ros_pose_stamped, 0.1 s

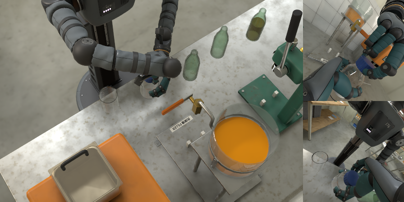R 383 -29 1028, 0 0 -100, -99 12 0, 47, tips 15 16 124, 24 78 126, 6 77 126, -10 40 66, -21 40 59. L 389 -47 958, 17 -96 -21, -98 -17 0, 49, tips 15 -9 124, 20 -73 125, 4 -74 125, -13 -78 122, -27 -80 109. Camera 948 -432 2271, -35 25 -90, 57 82 1
right_pose: {position: {x: 0.3831, y: -0.0288, z: 1.0284}, orientation: {x: 0.663, y: -0.749, z: -0.001, w: 0.000}}
right_gripper: {position: 0.0469}
right_thumb: {thumb_x: 0.0152, thumb_y: 0.0155, thumb_z: 0.1245}
right_index: {index_x: 0.0241, index_y: 0.0779, index_z: 0.1256}
right_middle: {middle_x: 0.0064, middle_y: 0.0769, middle_z: 0.1257}
right_ring: {ring_x: -0.0100, ring_y: 0.0402, ring_z: 0.0658}
right_little: {little_x: -0.0211, little_y: 0.0395, little_z: 0.0594}
left_pose: {position: {x: 0.3891, y: -0.0468, z: 0.9582}, orientation: {x: 0.596, y: -0.498, z: 0.481, w: 0.406}}
left_gripper: {position: 0.0493}
left_thumb: {thumb_x: 0.0153, thumb_y: -0.0089, thumb_z: 0.1237}
left_index: {index_x: 0.0201, index_y: -0.0726, index_z: 0.1247}
left_middle: {middle_x: 0.0041, middle_y: -0.0739, middle_z: 0.1250}
left_ring: {ring_x: -0.0127, ring_y: -0.0777, ring_z: 0.1217}
left_little: {little_x: -0.0275, little_y: -0.0802, little_z: 0.1086}

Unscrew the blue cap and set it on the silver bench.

right_pose: {position: {x: 0.3828, y: -0.0289, z: 1.0286}, orientation: {x: 0.663, y: -0.748, z: -0.001, w: 0.000}}
right_gripper: {position: 0.0382}
right_thumb: {thumb_x: 0.0152, thumb_y: 0.0188, thumb_z: 0.1245}
right_index: {index_x: 0.0242, index_y: 0.0719, index_z: 0.1256}
right_middle: {middle_x: 0.0064, middle_y: 0.0709, middle_z: 0.1258}
right_ring: {ring_x: -0.0100, ring_y: 0.0402, ring_z: 0.0653}
right_little: {little_x: -0.0208, little_y: 0.0395, little_z: 0.0595}
left_pose: {position: {x: 0.3890, y: -0.0467, z: 0.9587}, orientation: {x: 0.596, y: -0.499, z: 0.481, w: 0.406}}
left_gripper: {position: 0.0347}
left_thumb: {thumb_x: 0.0143, thumb_y: -0.0419, thumb_z: 0.1187}
left_index: {index_x: 0.0211, index_y: -0.0536, index_z: 0.1197}
left_middle: {middle_x: 0.0047, middle_y: -0.0603, middle_z: 0.1202}
left_ring: {ring_x: -0.0127, ring_y: -0.0717, ring_z: 0.1207}
left_little: {little_x: -0.0270, little_y: -0.0763, little_z: 0.1087}
